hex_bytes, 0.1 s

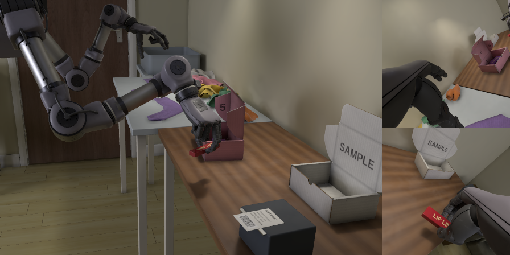R 51 400 1013, 0 100 0, 75 0 -66, 19, tips 15 28 124, 22 63 125, 5 62 125, -12 43 56, -28 40 51. L -151 234 1660, 38 91 -14, -86 41 31, 96, tips 15 12 123, 26 -105 124, 5 -107 125, -11 -40 66, -27 -37 59. Base. Camera 508, 1 32 95, 100 -3 0

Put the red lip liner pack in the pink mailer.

8AC7677FB7FE802705F48800800800800800800800800800800800800800800800800800800800800800000800800800800800800800800800800800800800800800800800800
